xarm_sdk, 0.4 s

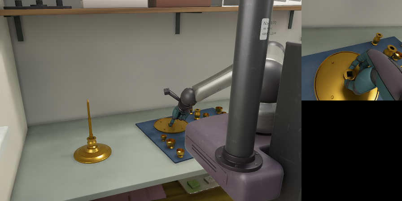R 666 -29 29, 25 34 -91, 80 -60 0, 13, tips 15 27 124, 17 66 126, 7 44 65, -10 41 58, -21 40 52. Base. Camera -417 456 569, 89 -31 -34, -33 -94 -1
arm.set_servo_cartesian([666.0, -28.6, 28.6, -179.9, -24.8, 52.9])
arm.set_gripper_position(116)
arm.move_thumb(14.9, 26.9, 124.1)
arm.move_index(17.5, 66.5, 125.7)
arm.move_middle(6.7, 43.7, 65.2)
arm.move_ring(-9.8, 40.7, 57.7)
arm.move_little(-21.1, 40.2, 52.2)
base.move(0.0, 0.0, 0.0)

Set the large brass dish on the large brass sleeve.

arm.set_servo_cartesian([650.1, 23.1, 111.8, -180.1, -24.9, 53.3])
arm.set_gripper_position(0)
arm.move_thumb(19.6, 54.1, 113.8)
arm.move_index(20.2, 37.9, 113.8)
arm.move_middle(6.7, 44.7, 62.7)
arm.move_ring(-10.2, 41.5, 56.5)
arm.move_little(-21.1, 41.1, 51.3)
base.move(-0.2, 0.1, 0.0)
